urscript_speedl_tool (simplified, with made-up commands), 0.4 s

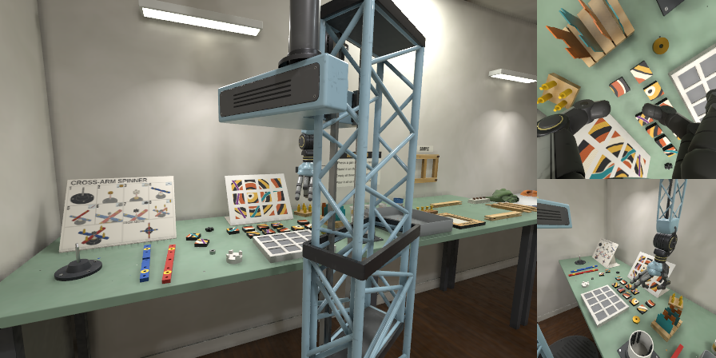R 202 241 1231, 0 100 -1, -30 -1 -95, 48, tips 0 -36 158, 30 125 157, 0 34 160, -30 125 157. Base. Camera 392, 0 12 99, 100 0 0

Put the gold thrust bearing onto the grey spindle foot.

speedl(in_tool([0.157, 0.147, 0.167, -0.03, 0.01, -0.60]), a=5)
rq_move(174)
set_thumb([0.000, 0.000, 0.000])
set_index([0.000, 0.000, 0.000])
set_middle([0.000, 0.000, 0.000])
set_ring([0.000, 0.000, 0.000])
set_base([0.000, 0.000, 0.000])
